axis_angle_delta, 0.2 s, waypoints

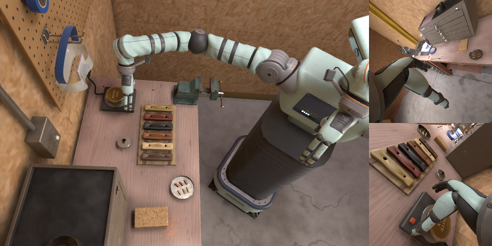R 411 -645 55, -11 -7 -99, 84 53 -14, 81, tips 13 -18 99, 18 96 100, 4 97 101. L 402 -55 374, 0 0 -100, -100 0 0, 81, tips 13 10 103, 18 -89 104, 3 -89 105. Camera 828 -218 915, -46 -19 -87, -56 82 11

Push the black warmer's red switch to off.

right position: 0.1 0.0 -2.0; rotation: -0.21 0.97 -0.13 0.1; thumb: 0.0 0.0 0.0; index: 0.0 0.0 0.0; middle: 0.0 0.0 0.0
left position: 0.0 0.0 0.0; rotation: -0.58 -0.71 0.41 0.1
